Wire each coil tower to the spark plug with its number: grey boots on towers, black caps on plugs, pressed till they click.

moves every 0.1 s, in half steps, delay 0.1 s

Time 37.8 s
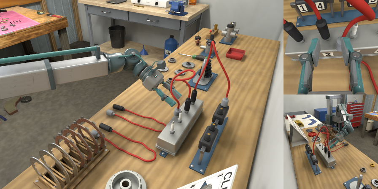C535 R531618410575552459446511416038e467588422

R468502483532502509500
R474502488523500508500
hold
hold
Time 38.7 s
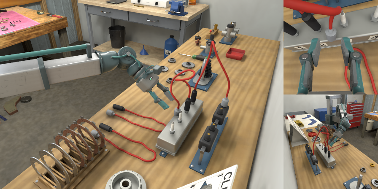C535 R526619406571563468444523420038e464583413

R537534484497504501500
R532528485
R524520489
R514512493
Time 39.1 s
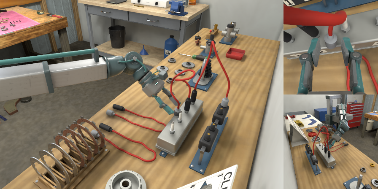C535 R531624404570563466442521421038e469587413

hold
hold
R501502498500500500462
hold
hold
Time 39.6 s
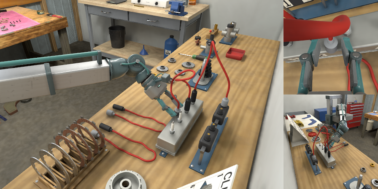C535 R533625403570563466442521421038e470588412

R500500500
hold
hold
hold
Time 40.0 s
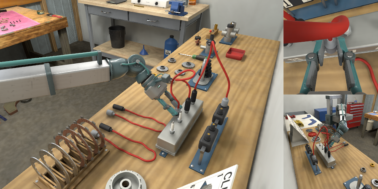C535 R533625403570563466442521421019e470588412

hold
hold
hold
R496476502494500498500
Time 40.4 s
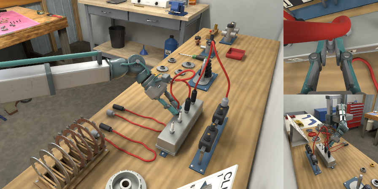C535 R533625403570563466442521421014e470588412

R491450499487498498500
R481422478475496498500
R478410450465492498500
R501418423463492497500
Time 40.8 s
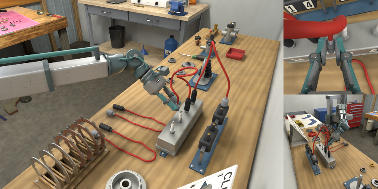C535 R531617402571559462444515419014e469584413

R535436408468494498500
R574462407478496497500
R601482413
R613494421493498500500
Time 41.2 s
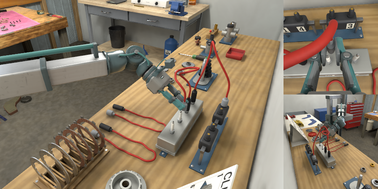C535 R537608388573552455447502415014e470578405

R611500427
R593502439
R570504453
R542502473
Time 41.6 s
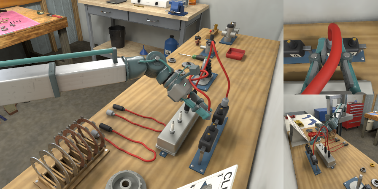C535 R555608377573551455447500415014e489579395

hold
hold
hold
hold
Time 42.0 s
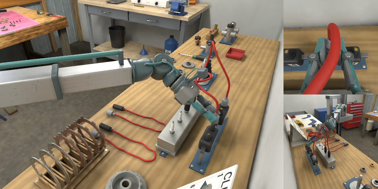C535 R557608375573551455447500415018e492579393

hold
R500510500498500499500
R500520500
R500530500
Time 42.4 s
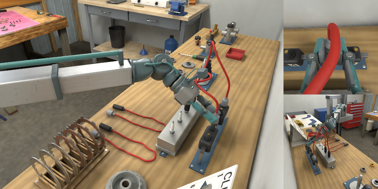C535 R557609375574550455447500415021e492580393

R500532500
R500530500
R502530501
R499530502500502500500
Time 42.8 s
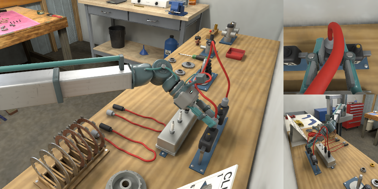C535 R557613375574549454447500415022e492584393

R499534502
R499534502
R500538500
hold
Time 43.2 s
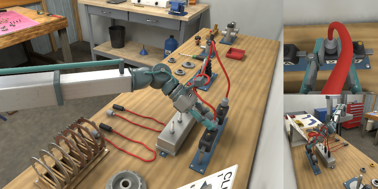C535 R557615375575548453447500415022e492587394

R500530500
hold
hold
R500514500
R500500500
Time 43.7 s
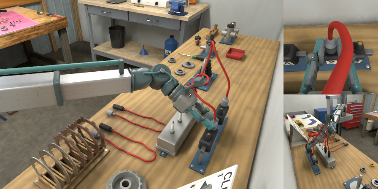C535 R557615375575547453447500415022e492588394

R500498500
hold
hold
R499498502
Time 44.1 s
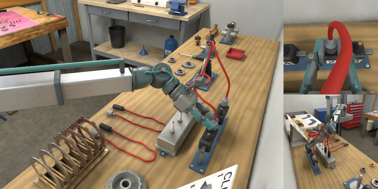C535 R557615375574549454447500415022e492586394

hold
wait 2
R499500502500500500511
hold
hold
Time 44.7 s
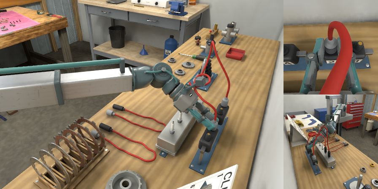C535 R557615375574549454447500415026e492586394

R500502500
R497500501
R483490511
R467478521
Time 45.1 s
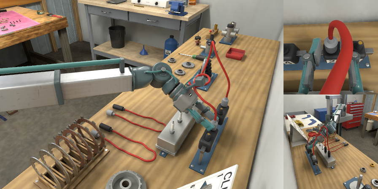C535 R557615375574549454447500415033e491586394

R445468536
R428462543
R414464553
R404466561
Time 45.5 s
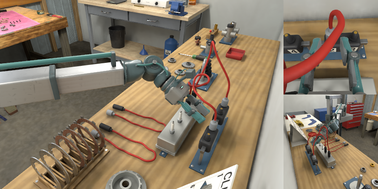C535 R547610382574549454447500415033e482581399

R396470566501500503500
R392474568504500505500
R392484568507498514500
R394496569513498523500
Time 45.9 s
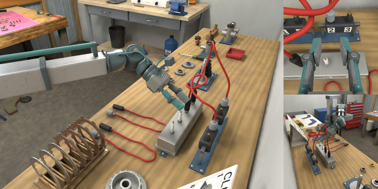C535 R530605392573552455447500415033e466576407

R407508561518498534500
R421520553522498539500
R434528545524496543500
R441530542525496545500
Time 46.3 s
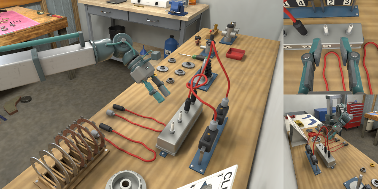C535 R518607400563566461448499415033e460571411

R442530541525496545500
R443530539525496545500
R443532539525496545500
R443530539525496545500
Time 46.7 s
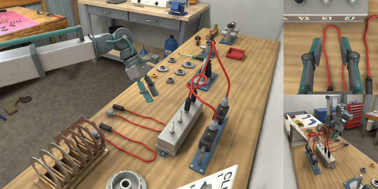C535 R508612406546584472450498413033e460566411

R443530539525496545500
R443528539525498545500
R443528539525498545500
R443528539525498545500
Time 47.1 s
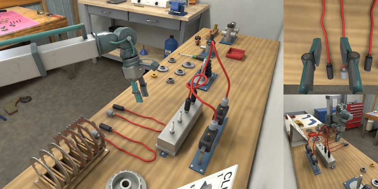C535 R499616413524596485452498412033e463564410

R444528537525496545500
R444528537525496545500
R444528537525496545500
R443528539526496544500
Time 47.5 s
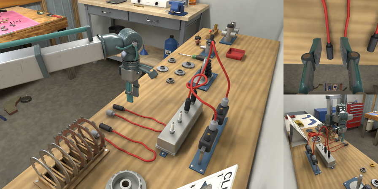C535 R489621419496600500455498411033e469566409

R443532539524498543500
R447538537524498540500
R457544529517498528500
R469546518
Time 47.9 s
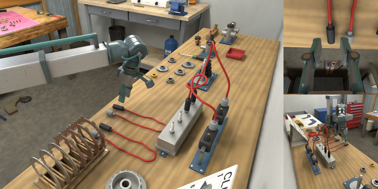C535 R481627425475596512456500410033e472573408

R482536509
R492520504501500503500
hold
R500502500
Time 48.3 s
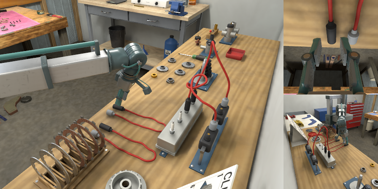C535 R478631426472595514457500410033e471577408

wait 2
R498508499502500504500
R498516499505500511500
R497526501507500514500
R496530502508500517500
